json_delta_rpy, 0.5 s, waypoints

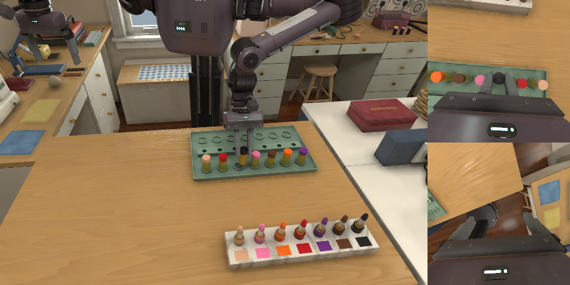R 445 -324 1183, 0 0 -100, 0 -100 0, 110. L 494 237 962, 46 14 -88, 29 -96 0, 25. Base. Camera 1072 242 1500, -74 -13 -66, -18 98 1

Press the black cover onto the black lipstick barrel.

{"right": {"position": {"x": 0.0, "y": 1.5, "z": 0.4}, "rotation": {"roll": -0.1, "pitch": 0.0, "yaw": 0.0}}, "left": {"position": {"x": 89.8, "y": 156.8, "z": 48.9}, "rotation": {"roll": -0.1, "pitch": 0.0, "yaw": 0.1}, "grip": 0.01}}
